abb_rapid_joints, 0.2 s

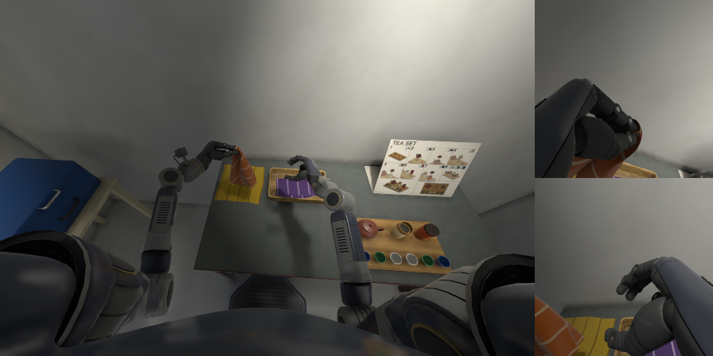R joints -24 -2 20 100 39 -37 14, 520 -62 315, 33 72 -61, 94 -24 22, 45, tips 15 17 124, 24 77 125, 7 77 125, -10 40 66, -22 40 59. L joints 68 17 -61 89 83 -45 11, 555 152 373, 28 -93 -25, -96 -28 -3, 0, tips 15 -40 125, 23 -50 125, 6 -49 126, -10 -43 56, -22 -42 51. Torso joints 780. Base. Head 3 56. Camera 103 4 871, 56 3 -83, 5 -100 0
T_ROB_R: MoveAbsJ [-24.4,-1.8,20.4,99.9,38.8,-36.7,13.5], vmax, fine, tool0;
T_ROB_R: g_MoveTo 44.9;
T_ROB_R: Set_thumb [15.3,17.0,124.4];
T_ROB_R: Set_index [23.6,76.8,125.2];
T_ROB_R: Set_middle [6.5,77.0,125.2];
T_ROB_R: Set_ring [-10.0,40.1,66.2];
T_ROB_R: Set_little [-21.6,39.5,59.1];
T_ROB_L: MoveAbsJ [67.8,16.9,-60.9,88.7,82.7,-45.2,10.6], vmax, fine, tool0;
T_ROB_L: g_MoveTo 0.0;
T_ROB_L: Set_thumb [15.3,-40.5,125.0];
T_ROB_L: Set_index [23.3,-49.5,125.5];
T_ROB_L: Set_middle [5.6,-48.9,126.1];
T_ROB_L: Set_ring [-10.1,-43.4,55.7];
T_ROB_L: Set_little [-21.9,-42.0,51.0];
Set_torso [780.3];
Set_base [0.0,0.0,0.0];
Set_head [2.9,55.9];

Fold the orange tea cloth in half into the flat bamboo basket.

T_ROB_R: MoveAbsJ [-24.0,-5.4,21.5,93.9,59.4,-30.9,0.6], vmax, fine, tool0;
T_ROB_R: Set_thumb [15.2,17.1,124.4];
T_ROB_R: Set_index [23.6,76.9,124.9];
T_ROB_R: Set_middle [6.5,77.1,125.1];
T_ROB_R: Set_ring [-10.1,40.3,65.6];
T_ROB_R: Set_little [-21.3,39.4,58.4];
T_ROB_L: MoveAbsJ [67.5,22.1,-63.1,90.2,79.2,-47.1,12.9], vmax, fine, tool0;
T_ROB_L: g_MoveTo 0.2;
T_ROB_L: Set_thumb [17.4,-64.4,114.9];
T_ROB_L: Set_index [20.0,-37.7,120.5];
T_ROB_L: Set_middle [4.9,-36.6,118.8];
T_ROB_L: Set_ring [-10.2,-43.7,55.4];
T_ROB_L: Set_little [-21.2,-41.3,50.7];
